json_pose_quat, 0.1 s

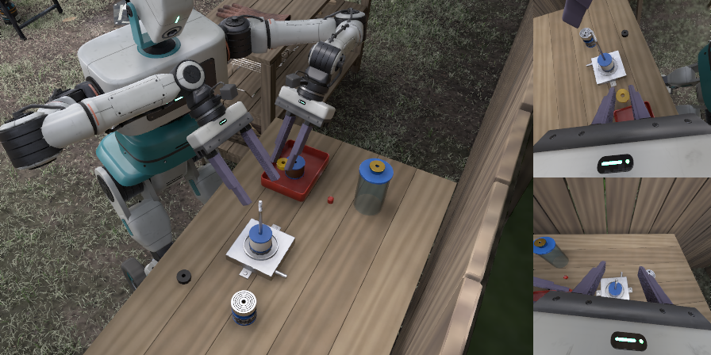R 491 -45 1049, 71 11 -69, 15 -99 0, 76. L 404 98 959, 11 -56 -82, -98 -20 1, 31. Base. Camera 1009 -464 1819, -51 43 -74, 65 76 0
{"right": {"position": [0.491, -0.045, 1.049], "rotation": [0.030, -0.918, -0.070, -0.389], "gripper": 0.076}, "left": {"position": [0.404, 0.098, 0.959], "rotation": [0.192, 0.739, -0.603, 0.230], "gripper": 0.031}, "base": [0.000, 0.000, 0.000]}

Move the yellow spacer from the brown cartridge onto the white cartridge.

{"right": {"position": [0.506, -0.063, 1.035], "rotation": [0.023, -0.939, -0.068, -0.336]}, "left": {"position": [0.428, 0.058, 0.981], "rotation": [0.188, 0.742, -0.599, 0.235], "gripper": 0.028}}
